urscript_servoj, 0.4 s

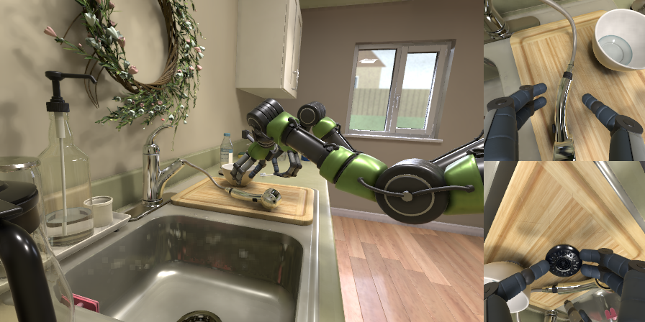R joints 1 44 93 -17 -97 -146, 720 -239 262, 15 15 -98, -78 62 -2, 39, tips 0 -28 129, 12 28 131, -12 29 130. L joints -19 61 54 40 -85 85, 807 -110 275, 51 -18 -84, -34 -94 0, 53, tips 0 36 146, 12 -35 147, -12 -34 147. Torso joints 496. Camera 538 607 468, 36 -91 -18, -93 -37 4
servoj([0.0110, 0.7668, 1.6276, -0.2887, -1.6882, -2.5439]) # right
rq_move(175) # right
set_thumb([0.000, -0.028, 0.129]) # right
set_index([0.012, 0.028, 0.131]) # right
set_middle([-0.012, 0.029, 0.130]) # right
servoj([-0.3377, 1.0673, 0.9498, 0.7062, -1.4827, 1.4775]) # left
rq_move(148) # left
set_thumb([0.000, 0.036, 0.146]) # left
set_index([0.012, -0.035, 0.147]) # left
set_middle([-0.012, -0.034, 0.147]) # left
set_torso([0.496])

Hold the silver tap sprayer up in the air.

rq_move(205) # right
set_thumb([0.000, -0.024, 0.127]) # right
set_index([0.012, 0.025, 0.131]) # right
set_middle([-0.012, 0.028, 0.129]) # right
servoj([-0.3555, 1.0561, 0.9646, 0.6672, -1.4805, 1.5309]) # left
rq_move(147) # left
